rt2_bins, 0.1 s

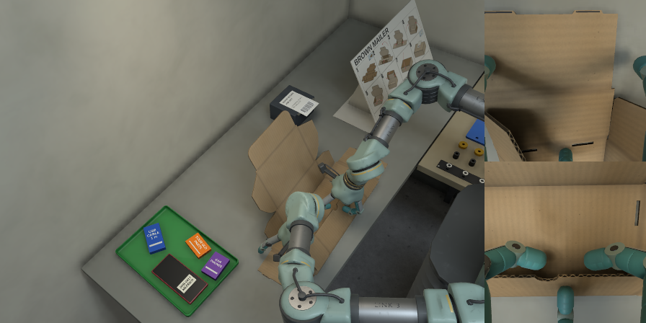R 496 -16 43, 27 0 -96, -49 -86 -14, 41, tips 0 -29 132, 24 15 132, -25 15 132. L 525 187 21, 13 7 -99, 86 48 14, 142, tips 0 82 147, 72 -42 146, -73 -41 146. Base. Camera 189 717 1208, 42 -47 -77, -80 -59 -8

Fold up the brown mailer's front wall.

0 118 124 136 129 127 128 181 128 128 128 128 128 128 128 128 128 128 128 128 128 128 128 13 128 128 128 128 128 128 128 128 128 128 128 128
